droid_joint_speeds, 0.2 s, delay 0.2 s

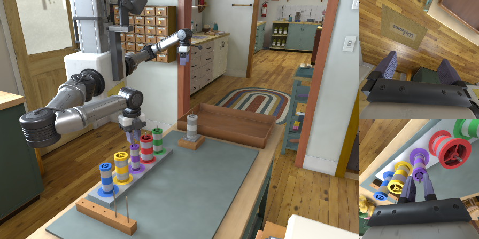R joints 69 83 -66 142 -88 95 -80, 308 -340 997, 0 0 -100, 65 76 0, 20. L joints -5 89 32 113 100 -116 24, 345 517 1136, 0 0 -100, 0 -100 0, 94. Torso joints 460. Base. Camera 698 -1266 1513, -19 90 -40, 98 21 0

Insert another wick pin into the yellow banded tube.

[-0.06, 0.46, 0.08, -0.47, 0.05, -0.04, -0.90, 0.75, 0.00, 0.00, 0.00, 0.00, 0.00, 0.00, 0.00, 0.00, 0.000, 0.000, 0.000, 0.00]
